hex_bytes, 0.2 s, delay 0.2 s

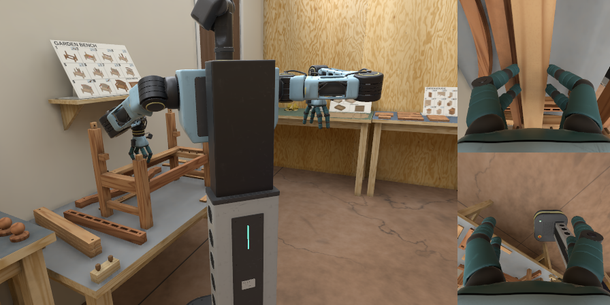R 389 237 1297, 0 100 0, 28 0 -96, 112, tips 19 -66 131, 19 66 131, -19 66 131, -19 -66 131. L -457 431 1412, -1 100 2, 88 1 -47, 38, tips 19 26 130, 19 -28 131, -19 -28 131, -19 26 130. Base. Camera 648, -1 27 96, 100 3 0

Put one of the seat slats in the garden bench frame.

8008008008008008000008008008008008008008008008008008008007F88047FE80080080098E80086A81080077281A80077281A80088A817800800800
